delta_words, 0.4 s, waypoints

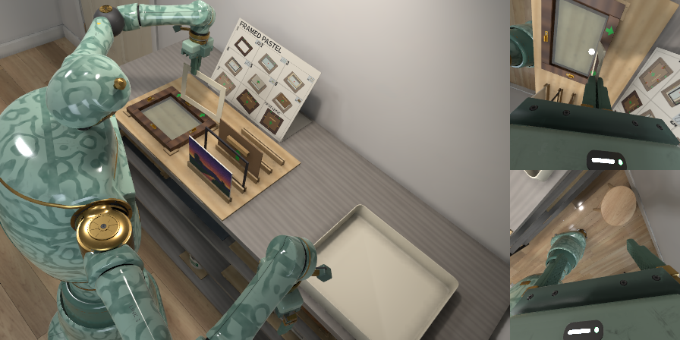R 151 881 373, -1 100 1, 37 1 -93, 110. L -91 960 1252, -7 99 -11, 62 13 77, 2. Base. Camera 1162, 10 76 64, 99 -13 0

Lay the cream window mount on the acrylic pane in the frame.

R right 0 L left 104 down 7 near 22 tipnear 8 ccw 8 tipleft 7 close 2 B500500500
